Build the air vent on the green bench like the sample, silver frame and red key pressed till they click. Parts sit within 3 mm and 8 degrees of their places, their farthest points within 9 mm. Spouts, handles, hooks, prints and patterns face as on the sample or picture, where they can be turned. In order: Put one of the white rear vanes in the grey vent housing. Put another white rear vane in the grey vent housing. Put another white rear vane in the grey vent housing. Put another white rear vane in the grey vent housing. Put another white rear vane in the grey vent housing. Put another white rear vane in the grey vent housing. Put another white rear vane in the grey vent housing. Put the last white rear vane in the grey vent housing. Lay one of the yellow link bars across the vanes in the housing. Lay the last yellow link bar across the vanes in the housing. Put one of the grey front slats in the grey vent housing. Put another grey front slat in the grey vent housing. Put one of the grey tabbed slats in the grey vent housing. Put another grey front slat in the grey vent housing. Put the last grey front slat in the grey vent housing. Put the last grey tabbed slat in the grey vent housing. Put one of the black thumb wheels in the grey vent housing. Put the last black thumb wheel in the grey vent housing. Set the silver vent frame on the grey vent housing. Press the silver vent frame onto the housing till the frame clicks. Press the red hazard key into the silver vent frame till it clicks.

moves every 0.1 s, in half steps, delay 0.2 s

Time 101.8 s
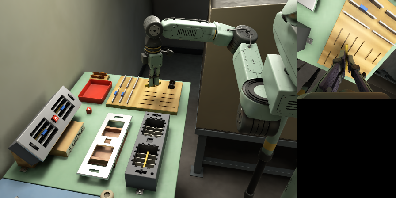C537 R500653480500600500462500592005e588609489

R500500436500462500500
R499500434497462499500e483502502
R501500435497462499500e482498500
R501500437500464500500
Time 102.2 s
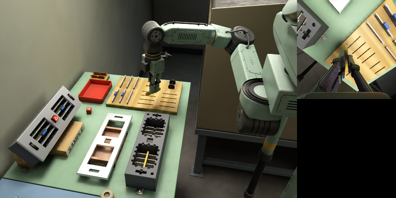C537 R500653464500600500435500576005e585610490

R500500436500462500500
R501500435500462500500
R501500435500462500500e470500499
R500500436498464501500e468500498
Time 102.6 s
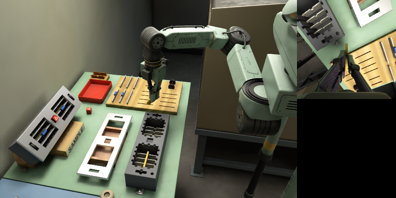C537 R501653453500600500419500558005e580611490

R500500436497462499500e462500496
R501500435499462498500
R501500435500464500500
R501502428500476500500
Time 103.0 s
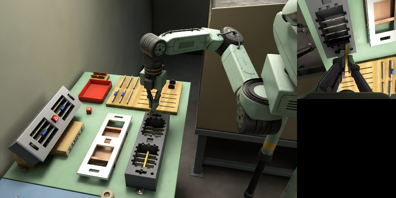C537 R501653437500600500405500531005e572611489

R500510427500488500500e452488488
R500528446e468496493
R501546470e485512501
R499546489e494522505
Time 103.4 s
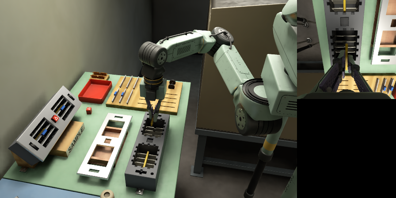C537 R501655423500600501402500519005e563609487

R498534496e498518505
R500518500e502510504
Re503502501
hold
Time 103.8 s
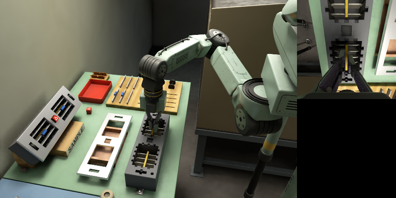C537 R501663422500600500402500519005e562613488

hold
R500502500
R501504502
R501508502
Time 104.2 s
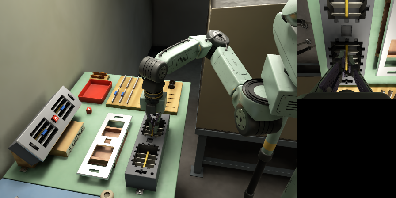C537 R501663422500600500402500519005e562612488

R501512502
R500514500
R500512500
R500506500
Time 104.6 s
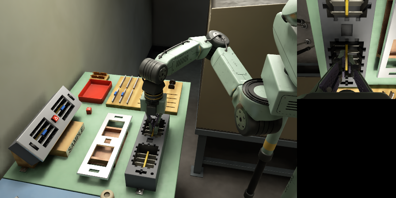C537 R501665422500600500402500519005e562614488

R500504500
hold
hold
hold
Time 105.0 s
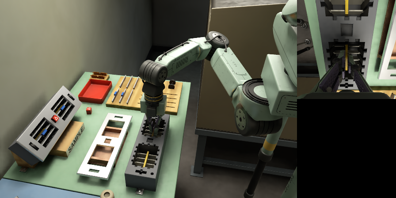C537 R501666422500600500402500519005e562614488

R500500500500500500510
R500500500500500500507
hold
hold
R500492500
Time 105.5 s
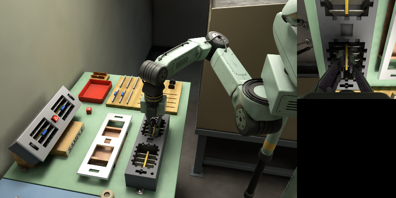C537 R501666422500600500402500519013e562614488

R500480500
R498464501
R497454504e503478496
R492458520e511482499
